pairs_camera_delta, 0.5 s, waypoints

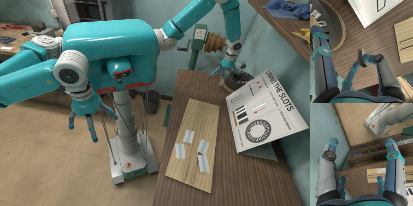R -210 65 521, -3 70 71, 95 -19 24, 126, tips 0 -73 123, 72 0 123, 0 72 123, -72 0 123. L 450 -177 984, 5 70 71, 0 72 -70, 12, tips 0 12 123, 95 0 110, 0 -13 123, -90 0 114. Base. Camera 1605, 3 -71 -71

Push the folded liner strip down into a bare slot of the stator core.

R: position x=+0 y=+0 z=+0 thumb thumb_x=+0 thumb_y=+0 thumb_z=+0 index index_x=+0 index_y=+0 index_z=+0 middle middle_x=+0 middle_y=+0 middle_z=+0 ring ring_x=+0 ring_y=+0 ring_z=+0 | L: position x=-33 y=+51 z=-49 rotation rx=-0.9 ry=+24.1 rz=+26.7 grip=-1 thumb thumb_x=+0 thumb_y=+0 thumb_z=+0 index index_x=+2 index_y=+0 index_z=-2 middle middle_x=+0 middle_y=+1 middle_z=+0 ring ring_x=-4 ring_y=+0 ring_z=-3 | base forward=+0 left=+0 turn_left=+0.0
